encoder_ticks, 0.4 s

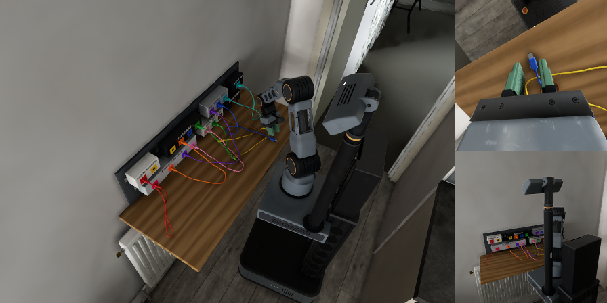R joints 46 21 118 -11 64 165, 257 -252 967, -39 17 -91, 41 91 -1, 29. Torso joints 528. Base. Camera 32 859 2099, 26 -59 -76, -91 -40 0
2576,2290,3396,1928,2776,3923,29,528,0,0,2048

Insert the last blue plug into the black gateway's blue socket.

2571,2297,3396,1921,2764,3907,26,528,0,0,2048
